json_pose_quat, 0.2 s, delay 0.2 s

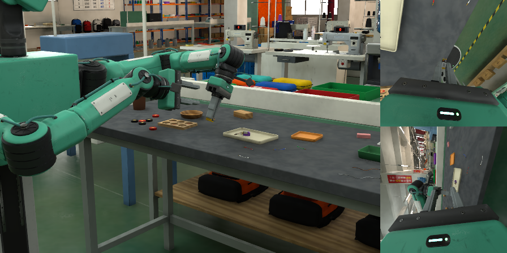R 456 349 201, 17 95 -26, 23 -30 -93, 36. L 389 507 102, -8 -41 -91, 24 -89 38, 10. Camera 1403 -721 458, -65 72 -24, 74 67 -1
{"right": {"position": [0.456, 0.349, 0.201], "rotation": [0.591, -0.794, -0.043, -0.138], "gripper": 0.036}, "left": {"position": [0.389, 0.507, 0.102], "rotation": [0.204, 0.971, 0.111, -0.062], "gripper": 0.010}}

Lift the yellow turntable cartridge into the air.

{"right": {"position": [0.469, 0.336, 0.202], "rotation": [0.570, -0.784, -0.137, -0.205]}, "left": {"position": [0.416, 0.487, 0.129], "rotation": [0.334, 0.827, 0.385, -0.238], "gripper": 0.000}}
